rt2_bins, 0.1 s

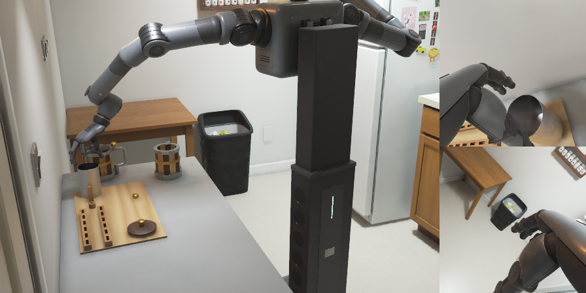R 374 -477 1343, 0 0 -100, 100 0 0, 96, tips 17 -13 122, 29 106 123, 6 107 125, -18 107 121. L 376 717 979, -1 3 -100, 18 -98 -3, 92, tips 17 8 123, 29 -100 125, 6 -101 124, -13 -40 66. Base. Camera -1295 1072 1603, 82 -45 -34, -49 -87 -3

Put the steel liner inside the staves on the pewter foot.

0 128 128 128 128 128 128 0 128 128 128 128 128 128 128 128 128 128 128 128 128 128 128 128 128 128 11 128 128 128 128 128 128 128 128 128 128 128 128 128 128 128
